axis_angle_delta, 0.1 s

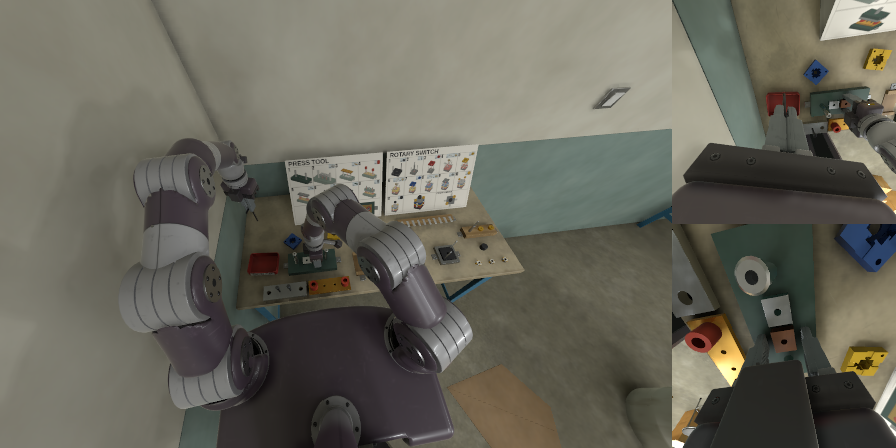R 430 13 39, 0 0 -100, 100 0 0, 48. L 543 220 278, 1 0 -100, -31 -95 -1, 4. Camera 14 -8 887, 56 -8 -82, -14 -99 0

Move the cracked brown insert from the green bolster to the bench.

right position: 0.0 0.1 -0.1; gripper: 0.8
left position: 0.1 0.0 0.0; rotation: 0.98 0.17 0.01 0.1; gripper: 0.0
